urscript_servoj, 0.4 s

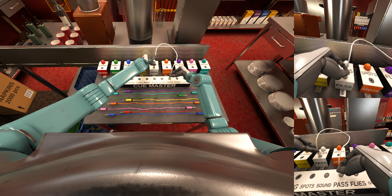R joints 15 13 -7 89 34 -46 35, 550 -170 88, 24 67 -70, 94 -33 1, 0, tips 17 38 125, 16 55 126, 7 45 64. L joints 49 -1 -56 52 2 -36 103, 640 -47 109, 32 -64 -70, -90 -43 -1, 0, tips 17 -36 124, 16 -54 126, 7 -44 66. Torso joints 454. Base. Head 0 62. Camera 89 1 612, 47 0 -88, 0 -100 0
servoj([0.2559, 0.2216, -0.1245, 1.5505, 0.5929, -0.8077, 0.6118]) # right
rq_move(255) # right
set_thumb([0.017, 0.038, 0.125]) # right
set_index([0.016, 0.055, 0.126]) # right
set_middle([0.007, 0.045, 0.064]) # right
servoj([0.8569, -0.0178, -0.9746, 0.9056, 0.0285, -0.6299, 1.7944]) # left
rq_move(255) # left
set_thumb([0.017, -0.036, 0.124]) # left
set_index([0.016, -0.054, 0.126]) # left
set_middle([0.007, -0.044, 0.066]) # left
set_torso([0.454])
set_base([0.000, 0.000, 0.0000])
set_head([-0.0012, 1.0837])

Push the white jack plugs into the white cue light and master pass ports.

servoj([0.2578, 0.2175, -0.1325, 1.5117, 0.5975, -0.7900, 0.5959]) # right
set_thumb([0.017, 0.053, 0.120]) # right
set_index([0.019, 0.039, 0.120]) # right
set_middle([0.007, 0.045, 0.063]) # right
servoj([0.8659, -0.0338, -1.0032, 0.8428, 0.0320, -0.5997, 1.8163]) # left
set_thumb([0.016, -0.043, 0.122]) # left
set_index([0.018, -0.047, 0.123]) # left
set_middle([0.007, -0.044, 0.068]) # left
set_base([0.000, 0.000, 0.0001])
set_head([-0.0012, 1.0809])
